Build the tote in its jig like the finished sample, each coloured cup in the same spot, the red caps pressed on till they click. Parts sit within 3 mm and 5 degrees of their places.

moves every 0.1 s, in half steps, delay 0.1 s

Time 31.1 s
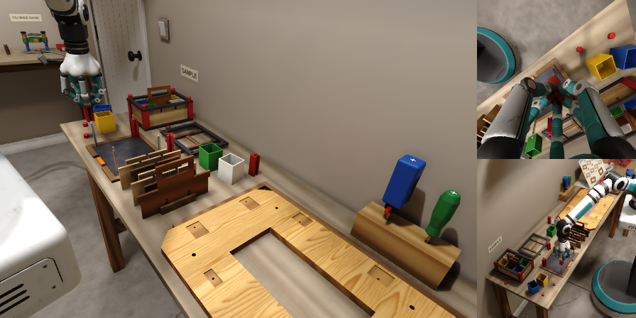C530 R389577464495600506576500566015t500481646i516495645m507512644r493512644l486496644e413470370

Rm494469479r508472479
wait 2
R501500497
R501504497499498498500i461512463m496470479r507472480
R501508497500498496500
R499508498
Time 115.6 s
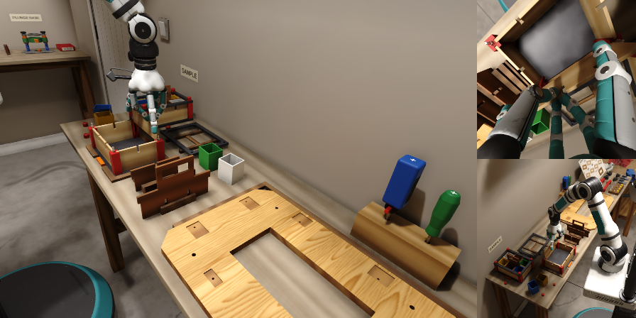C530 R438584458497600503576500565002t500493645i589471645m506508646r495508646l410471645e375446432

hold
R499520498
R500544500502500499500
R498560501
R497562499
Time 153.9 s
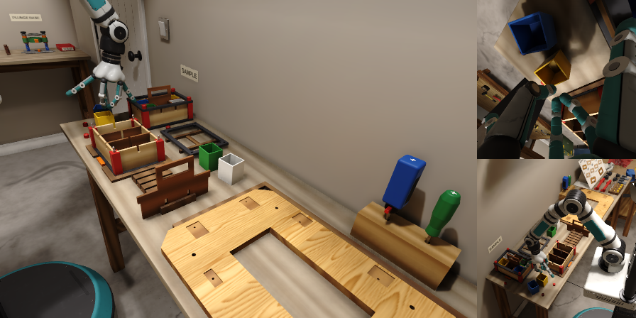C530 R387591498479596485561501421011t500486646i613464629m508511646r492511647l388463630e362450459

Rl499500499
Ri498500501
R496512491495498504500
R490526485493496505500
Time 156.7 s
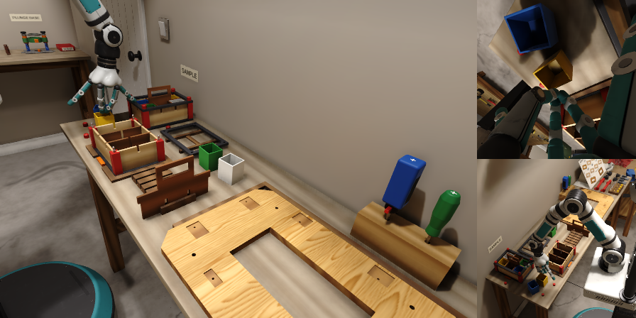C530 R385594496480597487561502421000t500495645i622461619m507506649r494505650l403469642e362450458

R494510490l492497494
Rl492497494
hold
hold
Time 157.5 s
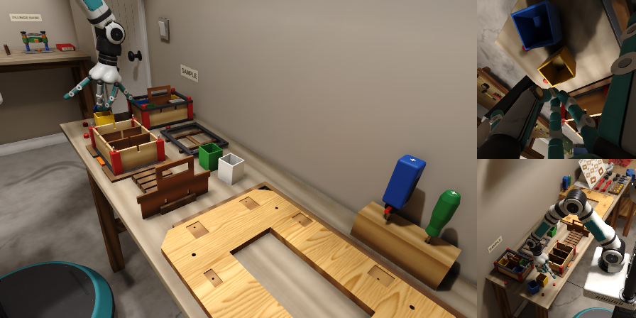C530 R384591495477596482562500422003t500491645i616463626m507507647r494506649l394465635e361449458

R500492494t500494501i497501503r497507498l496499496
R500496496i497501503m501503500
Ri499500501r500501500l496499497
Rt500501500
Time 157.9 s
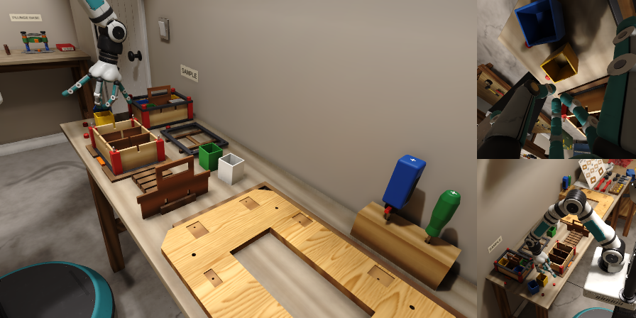C530 R384590495476595480562499422014t500485646i613463629m509512646r491512647l393466635e361450458

hold
Rl496498497
Rm500499500r500499499l496498496
hold
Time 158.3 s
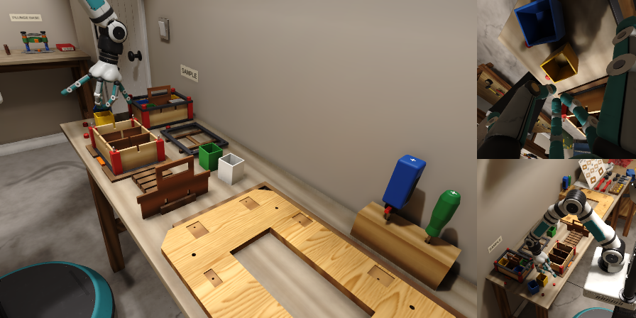C530 R384590495476595480562499422013t500486646i613463629m509512647r491512647l390464631e362450458

Rr500499500
hold
hold
R501518497502500499500
R501536497504502499500
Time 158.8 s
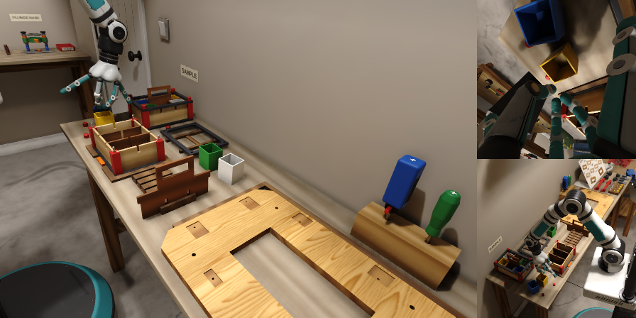C530 R384592495476595480562499422012t500486646i613463629m509511647r491511647l388463630e362450459

R501546497504502499500
R500544496
R500536496502500499500
R499524498
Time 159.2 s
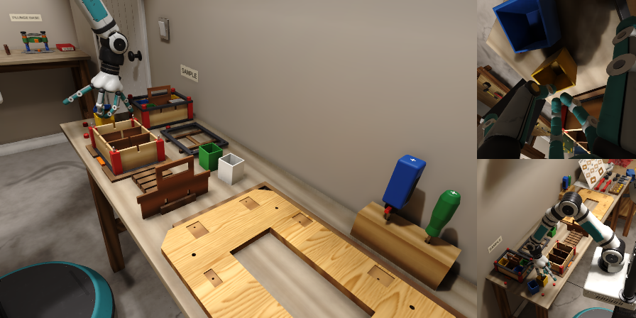C530 R384601495476595482562500421012t500486646i613463629m509511647r491511647l388463630e366455463

R499510498
hold
hold
Rt500501500m499499500r502498500
Rt500504500m497496500r503496500
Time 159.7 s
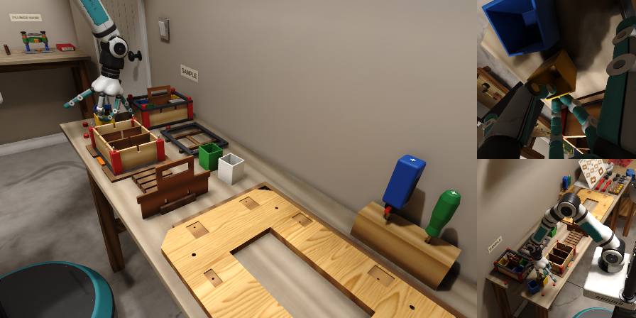C530 R384602495476595482562500421012t500486646i613463629m509511647r492511647l388463630e366456464

Rt500504500r504496500
Rt500505500m497496499r504495499
Rt500505500m496495501r505494502
Rt500503500m495495502
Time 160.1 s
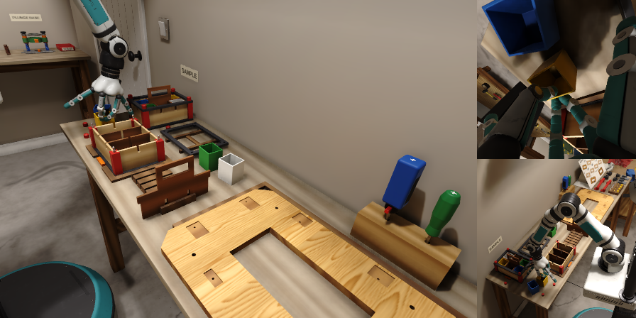C530 R384602495476595482562500421004t500491647i613463629m507508648r494508650l388463630e366456464

Rt500501499r504496497
Rt500512491i497501503m491490489r510487488l502501502
Rt500524483i494502505m485482480r516479480l505502505
Rt500530476i494502505m482478473r520475474l506502505
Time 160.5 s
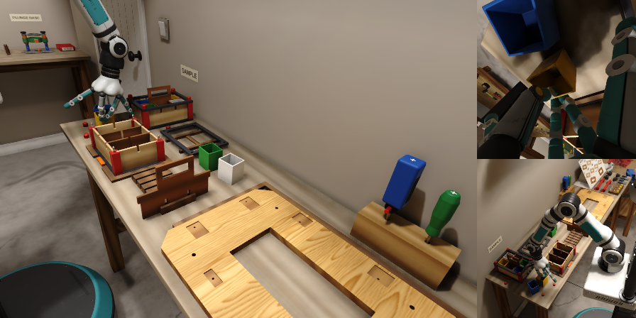C530 R384603495476595482562500421000t500493646i610464631m506506648r495505649l389464631e366456464

Rt500527478i494502505m482478476r519475476l506502505
Rt500526479i494502505m482477477r520473476l506502505
R501496497i494502505l506502505
R501478497i494502504l506502505
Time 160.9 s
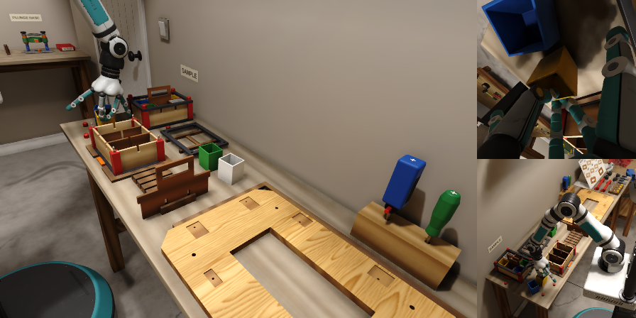C530 R384602495476595482562500421000t500494645i603466637m506507647r495506649l396466637e366456463

R501462497i494502504l504501502
R499462498i494502504m482477478r520472475
R499472498i494502504l502501501
R501486497r520472474l506502503
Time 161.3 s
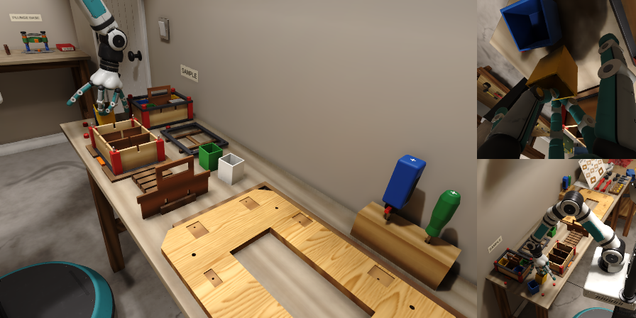C530 R384596495476596482562500421000t500494645i596469642m506507647r496506649l401468640e363452460

R501494497
Rm482478478l506502503
Rl505502503
hold
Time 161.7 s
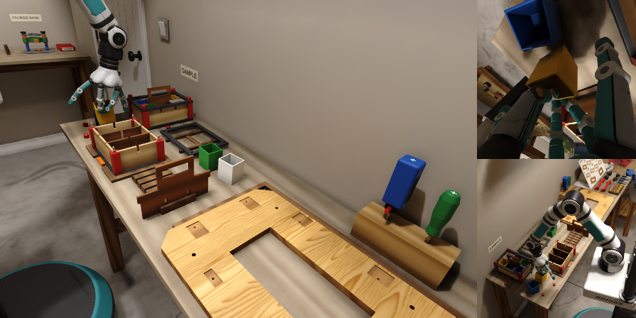C530 R384595495476595482562500421000t500494645i593469644m506507647r496506649l408470644e363452460

hold
R500476496
R500452496
R503422492502494499500m482478479r520471473
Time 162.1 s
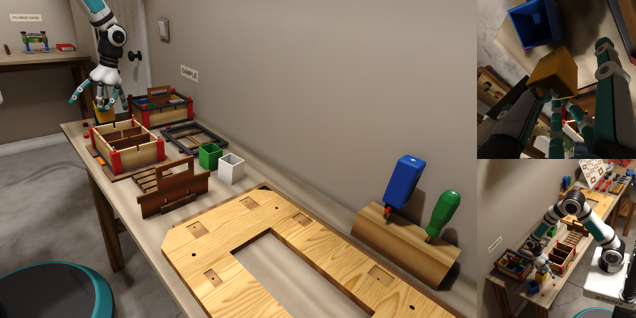C530 R384590495476595482562500421000t500494645i593469644m506507647r496506649l411471645e361449457

R508408488505484496500
R517428476508464493500
R522460464509444490500
R529484459510436488500
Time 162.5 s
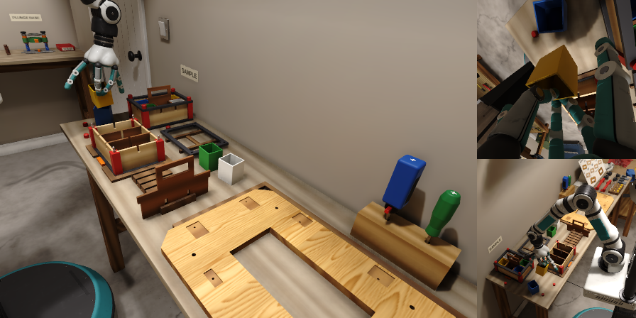C530 R387576490486597482579501439000t500494645i593469644m506507647r496506649l411471645e354440447

R531494458508434486500t501525480m482479480r521471472
R530498456503432486500
R529500457501432487500
R529500457499432485500
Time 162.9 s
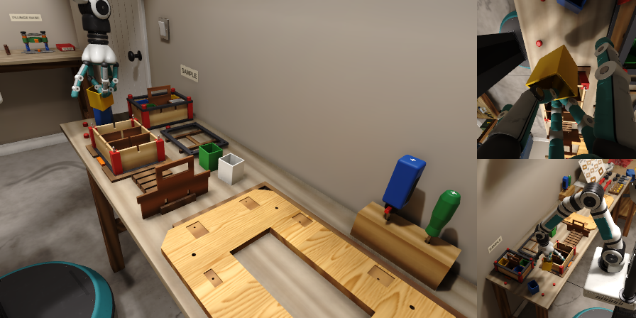C530 R394576482504599484599494485000t500494645i593469644m506507647r496506649l411471645e350437441

R529498457496432484500
R529498457492434484500
R529498459488434485500t501525480r521470471
R529500459485436484500
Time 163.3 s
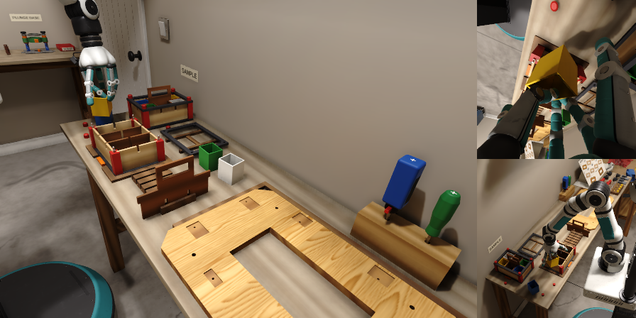C530 R401576473523596485592484535000t500494645i593469644m506507647r496506649l411471645e347434436

R527506460485440484500
R522516468487452488500
R515526477488466492500t501525481m482480481r522470470
R508526486493482494500
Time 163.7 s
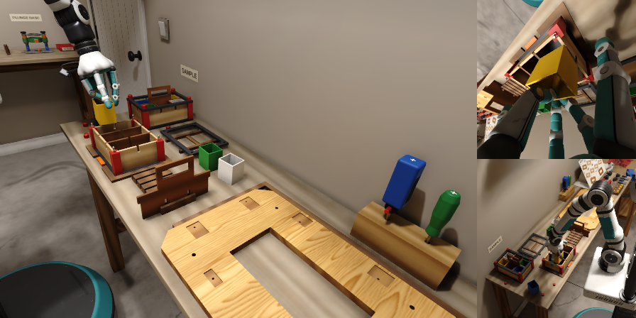C530 R406579467536592487572482567000t500494645i593469644m506507647r496506649l411471645e348435436

R504518494
R501508497500500500500t501525481
Rt501525480
R499498496500500500500t501525480r522469469
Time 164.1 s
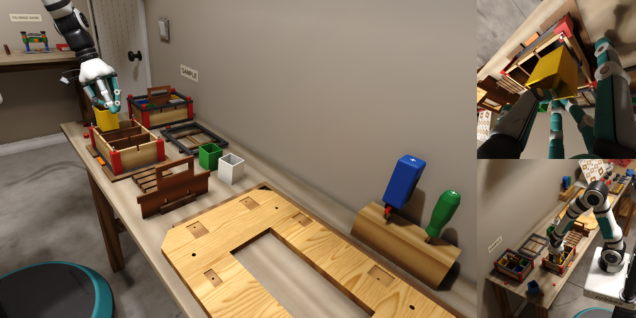C530 R407582466537592487570482569000t500494645i593469644m506507648r496506649l411471645e350436438

Rt501525480
Rt501525480
Rt501525481
Rt502525481
Rt502525481m483481482
Rt502525480r522469468
R499500498t502525480
R500502500501498497500t502525480
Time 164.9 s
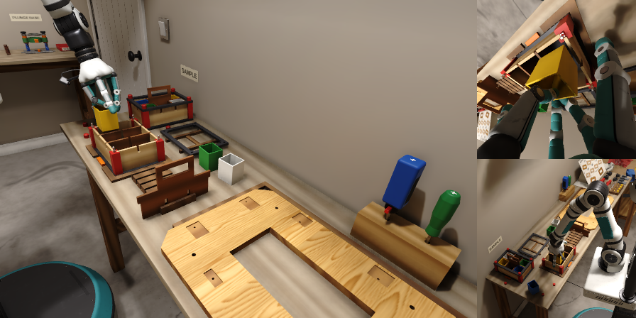C530 R407582466537592487570482569000t500494645i593469644m506507648r496506649l411471645e349436438

Rt502525480
Rt502525480
Rt502525480
Rt502525480
Rt502525480r523468467
Rt502525480
Rt502525481m483482483
Rt502525481
Rt502525481
R499502498t502525481
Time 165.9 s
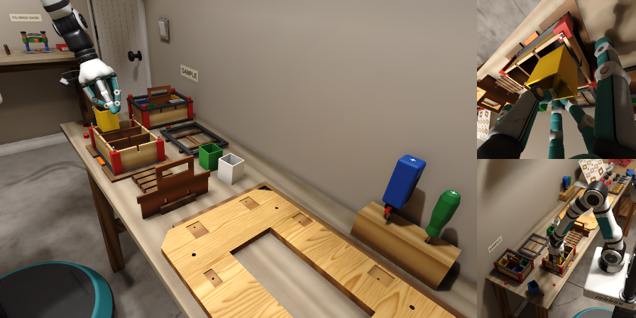C530 R407582467539591487569481570000t500494645i593469644m507507648r496506649l411471645e350436438

R499506498501502502500t502525480
R499506498t502525480
R499506498t502525480r523468466
R499506496t502525480
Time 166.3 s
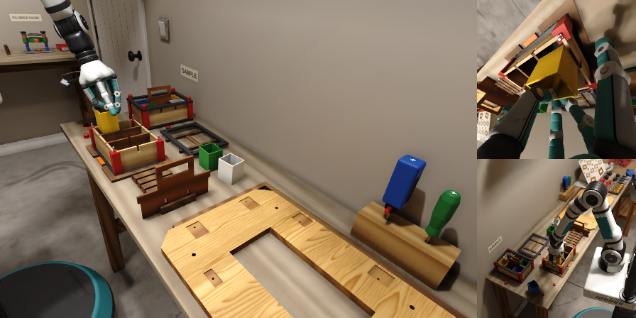C530 R407584467538592487570481569000t500494645i593469644m507507648r496506649l411471645e351436439

R500506496t503524481
Rt503524481m483483484
R499500498t503524481
Rt503524481
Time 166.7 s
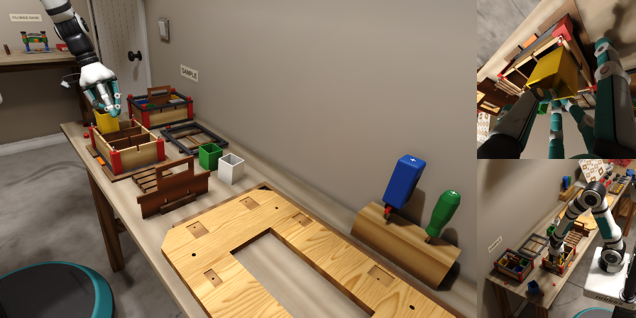C530 R407585467538592487570481569000t500494645i593469644m507507648r496506649l411471645e351437440

Rt503524481
R501502497t503524481r523467465
R501514497t503524481
R499530498t503524481
R500544500502498499500t503524481
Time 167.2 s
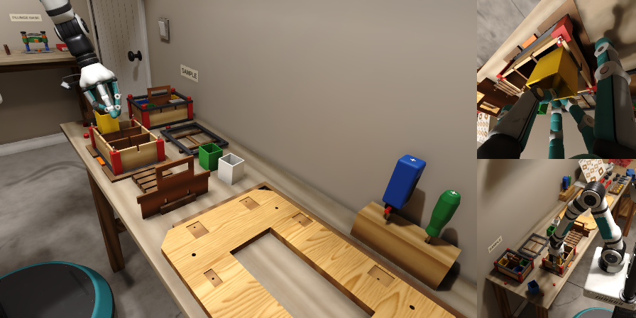C530 R407587466538592487570481569000t500494645i593469644m507507648r496506649l411471645e354438442

R500550500t503524481
R499548496t503524481
R497540497t503524481
R497526497t503524481m483484485r524467464
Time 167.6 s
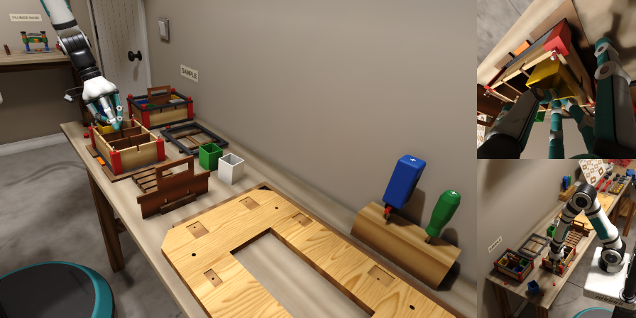C530 R407597467538592488569480570000t500494645i593469644m507507648r496506649l411471645e361444450

R499514496t503524481
R499506496t502523482m482477477r521468468
Rt502523482
Rt503524482m481478478r522467467
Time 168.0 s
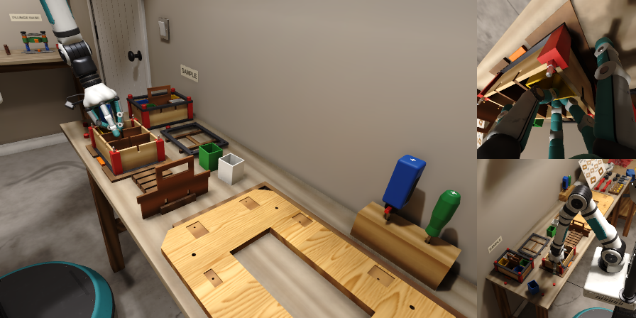C530 R406601467538592488569480570000t500494645i593469644m506506647r496506649l411471645e362446451

Rt503524481r522468466
Rt502519487m485483485r518474477
Rt501507496m495494496r507490494
Rt500499500m501500500r500500499
R500500496m500500499r499501498
Rt500499500m500500499
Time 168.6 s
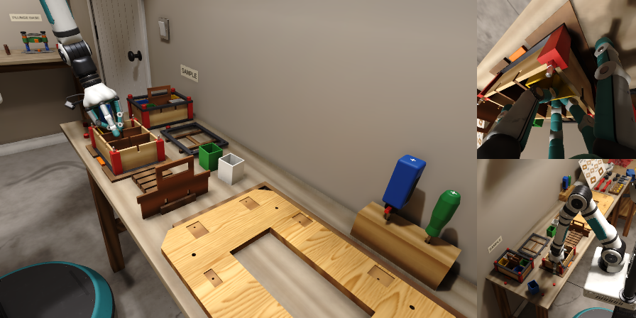C530 R406600467538592488569480570003t500492646i593469644m508508648r494508649l411471645e362446451

Rm500500499r500500498
Rt500498499m501502499r499501499
Rt500494499i506498496m502503499r497504499l492497496
Rt500493500i511497493m501502499r498503499l487496492
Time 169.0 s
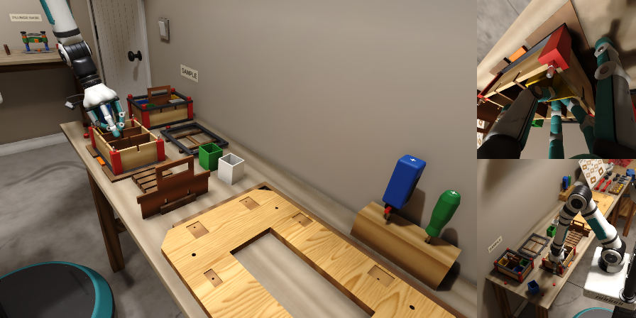C530 R406601466538592488569480570008t500489645i594469643m509510647r493509647l409471645e362446451

Rt500496501i514496490m500502500l484495489
R499496498t500500501l486495489
R499480498t500501501i508497493l489496491
R503460497i506498495
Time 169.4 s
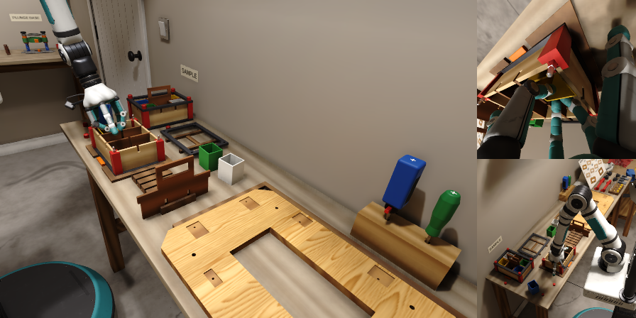C530 R406599466538592488569480570012t500486646i608465633m509511647r491511647l391465633e361445450

R523442493499500503500l496499497
R551436489499502503500i502499498
R584450485498504505500i501500499
R606474481497504508500
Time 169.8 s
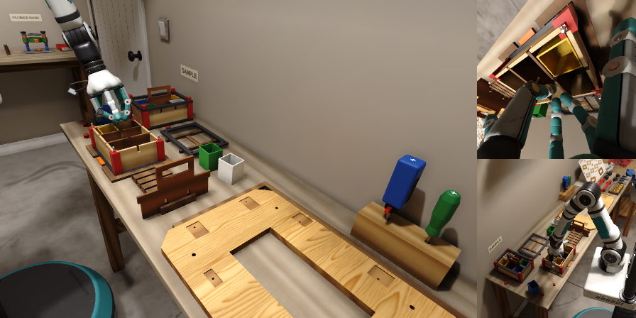C530 R416588465536592487570482569012t500486647i611464631m509511647r491511647l387463629e358440441

R616488479497504508500i502499498
R618494478497504508500
R616494479497504508500i502499498
R616494479497506508500
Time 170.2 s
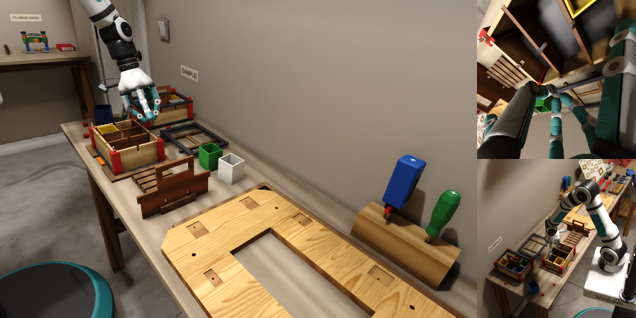C530 R441586460529594484574489567012t500486647i613463629m509511647r491511647l387464629e371445439

R616492479496506506500
R615492477496504506500
R615494477496504506500
R616496479496504506500
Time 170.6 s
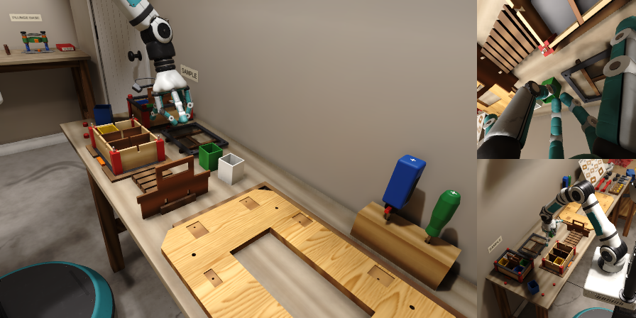C530 R467585456523595480577495564012t500486647i613463629m509511647r491511647l387464629e384455439

R612502481498504505500
R602512482498504505500
R574526487497504503500
R544536492
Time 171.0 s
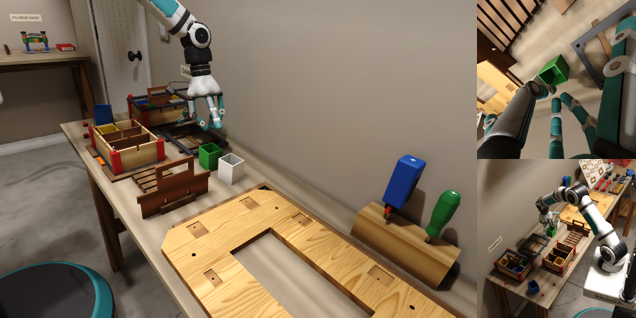C530 R488588452517596477579501561012t500486647i613463629m509511647r491511647l387464629e398470438

R519530495
R506516498
R498506501500500500500
hold
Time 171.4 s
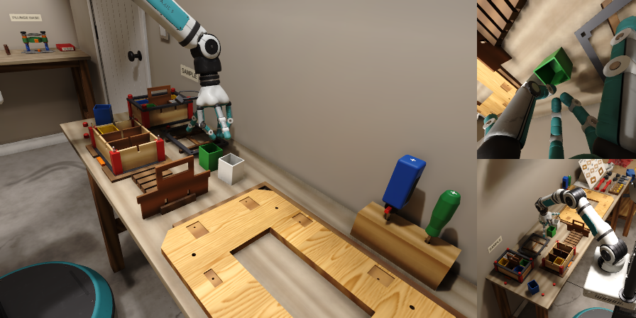C530 R491593452517596477579501561012t500486647i613463629m509511647r491511647l387464629e400475439

hold
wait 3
R496496500
hold
hold
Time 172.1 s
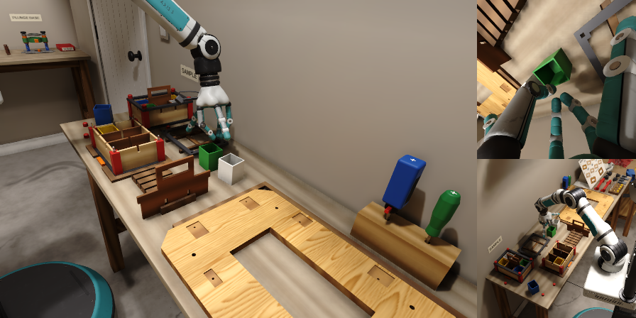C530 R490593452517596477579501561012t500486647i613463629m509511647r491511647l387464629e400475439

hold
R502512493
R506526487501500497500
R508534486
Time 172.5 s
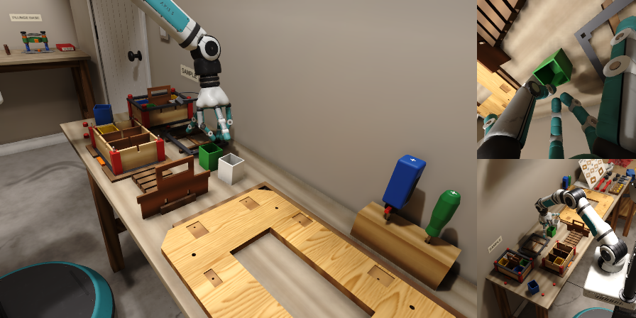C530 R491596451517596477579500561012t500486647i613463629m509511647r491511647l387464629e401477439

R505532492
R500526496
R499518496
hold
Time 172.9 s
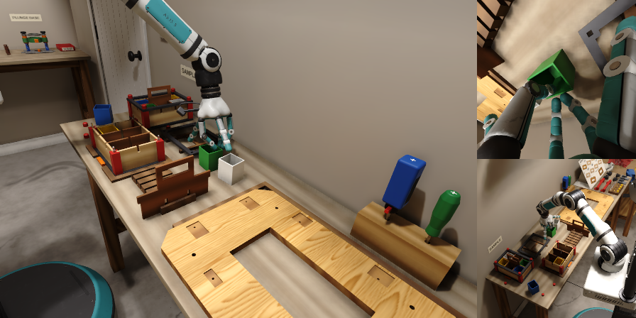C530 R492602450518596477579500561012t500486647i613463629m509511647r491511647l387464629e403480438

hold
hold
Rt500503500m498497500r503497500
R498498501t500505500m497496500r504496500
Rt500505500m496496500r504495500
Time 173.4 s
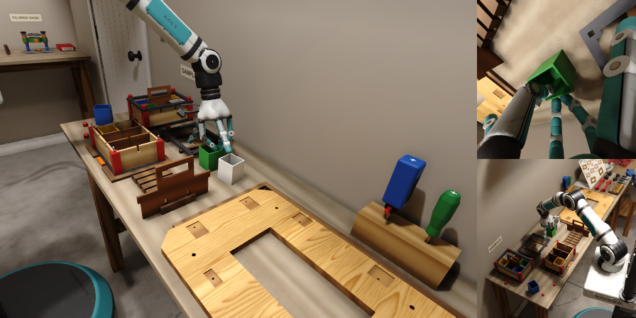C530 R492602450518596477579500561010t500488647i613463629m508510647r492510647l387464629e403480438

Rt500505500m496495500r504494501
R497498499t500505500m495494502r505494501
Rt500506497i499500501m493492498r507492497
Rt500517488i497501503m488486486r512485485l503501502
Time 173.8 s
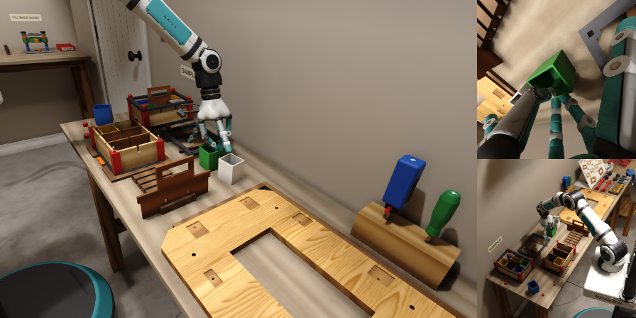C530 R492602450518596477579500561003t500492648i613463629m507508652r494508651l387464629e403480438

Rt500526477i494502505m483478474r517477475l506502505
Rt500529475i493503507m482478473r519477474l506502505
Rt500525479i494502505r518476476l506502505
R497486499t500523482i494502505m483476477l506502505
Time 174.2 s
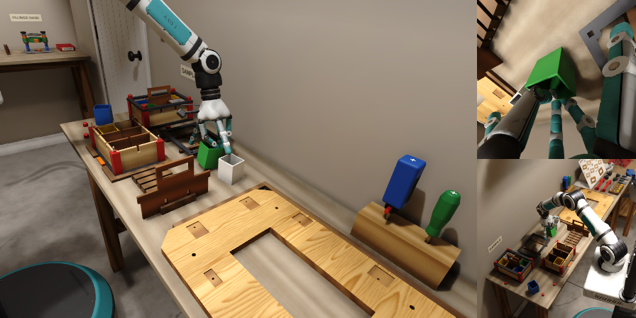C530 R492602450518596477579500561000t500496643i607465635m506508648r495508648l393465634e403481438

R497468499t500522482i494502505l506502504
R497458499i494502504l506502504
R498464501i497501502r517474476l507502504
R498478501l507502504
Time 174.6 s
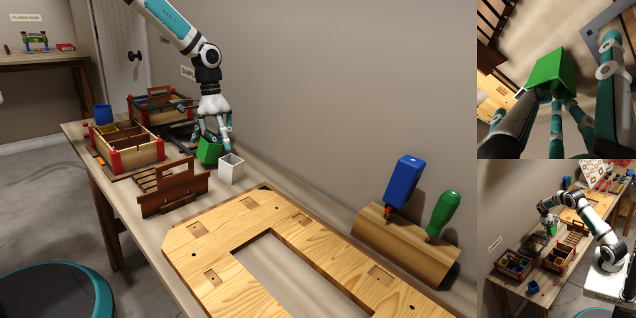C530 R492597450518596477579500561000t500496643i599468641m506508648r495508648l401468640e402476438

Rl507502504
Rl506502503
R497496499
hold
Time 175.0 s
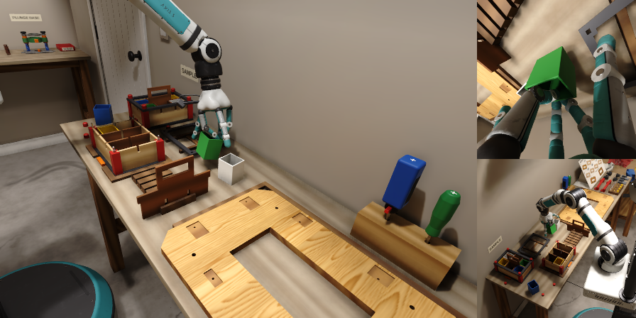C530 R492595450518596477579500561000t500496643i597469642m506508648r495508648l408470644e401476438

hold
Rl502500501
R497488499
R497468499
R496438500500504500500
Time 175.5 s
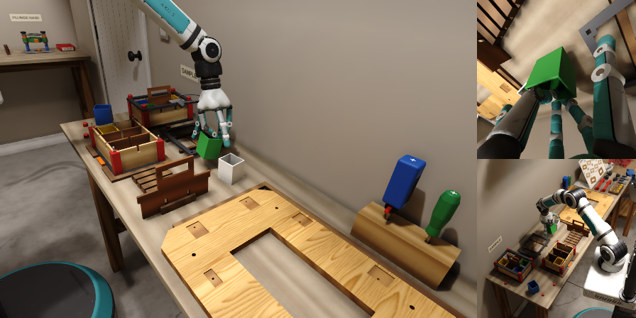C530 R492593450518596477579500561000t500496643i597469642m506508648r495508648l411471645e400474438

R490414497502510499500
R480416497506526500500
R464442496511546500500
R452472497515562501500
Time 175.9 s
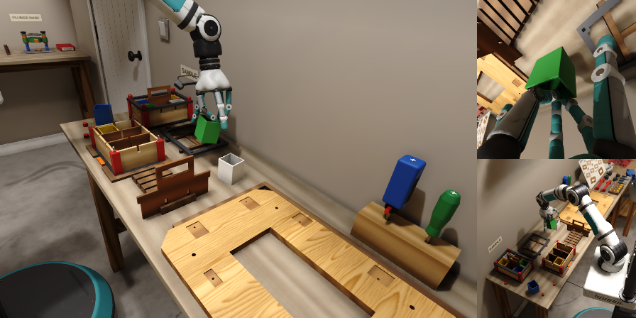C530 R489578449515596478587497550000t500496643i597469642m506508648r495508648l411471645e395465435

R447490497515568501500m483476478r518474475
R448496494513570501500
R449498496510570503500
R447498497508570503500
